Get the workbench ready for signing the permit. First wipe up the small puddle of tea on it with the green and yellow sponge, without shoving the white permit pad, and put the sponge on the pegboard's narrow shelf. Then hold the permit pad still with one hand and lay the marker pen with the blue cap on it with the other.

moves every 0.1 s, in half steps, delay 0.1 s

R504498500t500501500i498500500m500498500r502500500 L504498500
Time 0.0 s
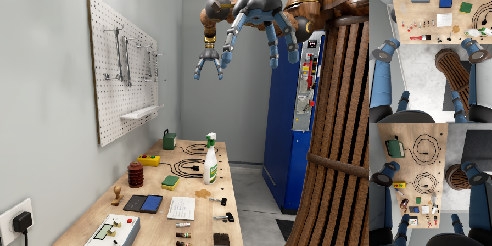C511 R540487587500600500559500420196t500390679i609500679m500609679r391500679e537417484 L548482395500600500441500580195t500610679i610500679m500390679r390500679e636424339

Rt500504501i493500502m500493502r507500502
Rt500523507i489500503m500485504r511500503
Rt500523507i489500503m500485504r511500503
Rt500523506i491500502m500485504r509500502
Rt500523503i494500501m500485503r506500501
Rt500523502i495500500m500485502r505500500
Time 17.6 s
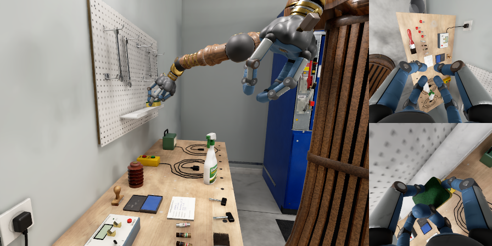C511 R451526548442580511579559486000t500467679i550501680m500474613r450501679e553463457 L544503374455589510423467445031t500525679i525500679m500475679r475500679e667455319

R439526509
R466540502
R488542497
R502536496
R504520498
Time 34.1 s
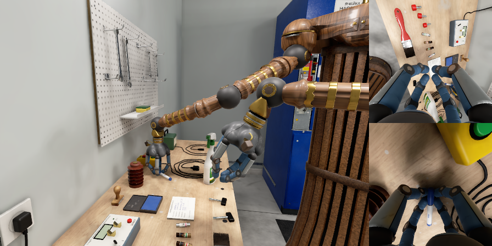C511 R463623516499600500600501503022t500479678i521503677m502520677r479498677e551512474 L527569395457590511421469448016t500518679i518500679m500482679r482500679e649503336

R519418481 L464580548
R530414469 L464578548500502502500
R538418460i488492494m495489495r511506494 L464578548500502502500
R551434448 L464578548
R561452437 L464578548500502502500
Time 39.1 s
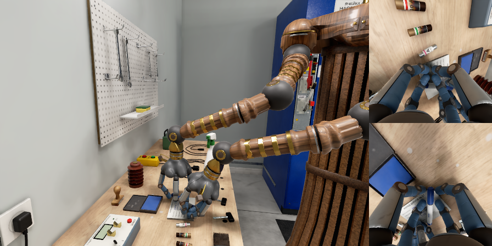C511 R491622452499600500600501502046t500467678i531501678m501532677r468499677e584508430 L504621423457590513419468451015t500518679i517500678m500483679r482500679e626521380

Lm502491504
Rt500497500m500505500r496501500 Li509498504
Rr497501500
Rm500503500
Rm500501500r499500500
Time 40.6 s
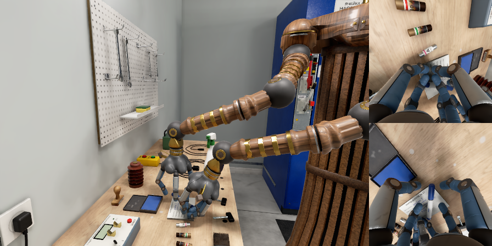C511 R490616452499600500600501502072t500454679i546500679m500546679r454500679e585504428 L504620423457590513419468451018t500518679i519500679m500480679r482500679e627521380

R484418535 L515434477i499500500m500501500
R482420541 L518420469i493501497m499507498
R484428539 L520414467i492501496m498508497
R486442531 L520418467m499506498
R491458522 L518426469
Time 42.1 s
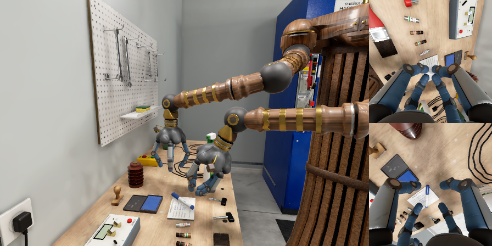C511 R484589464499600500600501502072t500454679i546500679m500545679r454500679e579492427 L511589411458590513419468451016t500518679i518500679m500482679r482500679e634510356

L502498502
hold
L504498500
hold
hold
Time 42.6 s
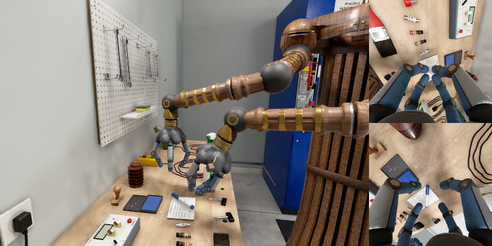C511 R484590464499600500600501502072t500454679i546500679m500545679r454500679e579492427 L511589411458590513419468451016t500518679i518500679m500482679r482500679e634510356

hold
hold
hold
hold
hold
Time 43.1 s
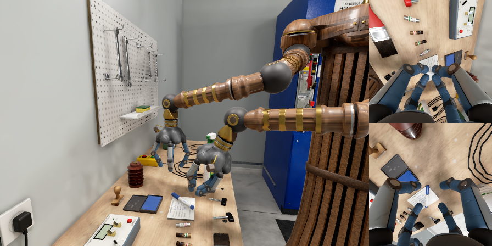C511 R484589464499600500600501502072t500454679i546500679m500545679r454500679e579492427 L511589411458590513419468451016t500518679i518500679m500482679r482500679e634510356

hold
hold
hold
hold
hold
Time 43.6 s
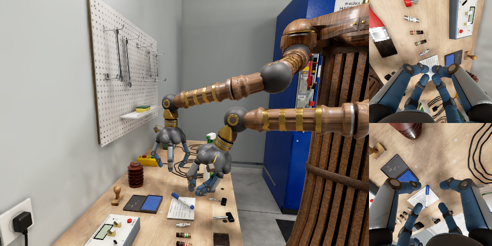C511 R484589464499600500600501502072t500454679i546500679m500545679r454500679e579492427 L511589411458590513419468451016t500518679i518500679m500482679r482500679e634510356

hold
hold
hold
hold
hold
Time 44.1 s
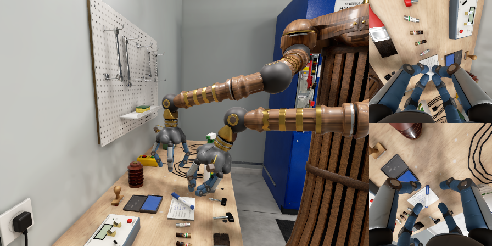C511 R484589464499600500600501502072t500454679i546500679m500545679r454500679e579492427 L511589411458590513419468451016t500518679i518500679m500482679r482500679e634510356

done
